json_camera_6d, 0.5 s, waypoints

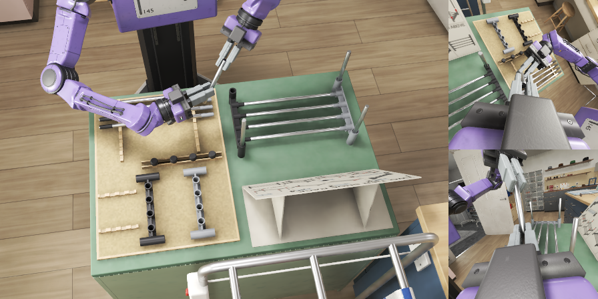R -45 -171 1388, 90 -42 13, 43 78 -46, 11. L -2 -235 1320, -49 77 42, -83 -55 4, 11. Base. Camera 1357, 1 -47 -88
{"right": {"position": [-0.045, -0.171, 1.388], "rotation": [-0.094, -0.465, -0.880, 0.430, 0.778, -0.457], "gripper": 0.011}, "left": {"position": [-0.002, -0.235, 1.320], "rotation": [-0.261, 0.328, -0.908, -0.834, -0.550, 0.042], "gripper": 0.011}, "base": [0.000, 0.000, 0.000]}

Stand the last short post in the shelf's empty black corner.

{"right": {"position": [-0.045, -0.171, 1.389], "rotation": [-0.094, -0.465, -0.880, 0.430, 0.779, -0.457], "gripper": 0.029}, "left": {"position": [-0.002, -0.236, 1.319], "rotation": [-0.258, 0.325, -0.910, -0.834, -0.551, 0.040], "gripper": 0.000}, "base": [0.000, 0.000, 0.000]}
